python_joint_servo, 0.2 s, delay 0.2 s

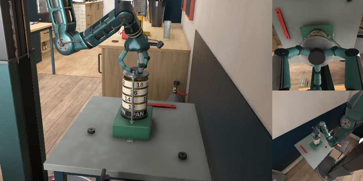R joints 15 4 122 38 -104 129, 404 -17 248, 0 0 -100, -60 -80 0, 38, tips 0 -30 136, 23 13 136, -23 13 136. Torso joints 819. Base. Camera 471 -1029 561, -6 93 -36, 100 8 4
arm.servo_j([0.258, 0.065, 2.126, 0.662, -1.819, 2.253])
arm.gripper.move(0.038)
arm.move_thumb(0.000, -0.030, 0.136)
arm.move_index(0.023, 0.013, 0.136)
arm.move_middle(-0.023, 0.013, 0.136)
torso.move(0.819)
base.move(0.000, 0.000, 0.000)

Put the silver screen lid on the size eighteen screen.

arm.servo_j([0.258, 0.053, 2.107, 0.657, -1.793, 2.234])
arm.gripper.move(0.023)
arm.move_thumb(0.000, -0.023, 0.133)
arm.move_index(0.013, 0.006, 0.130)
arm.move_middle(-0.012, 0.007, 0.130)
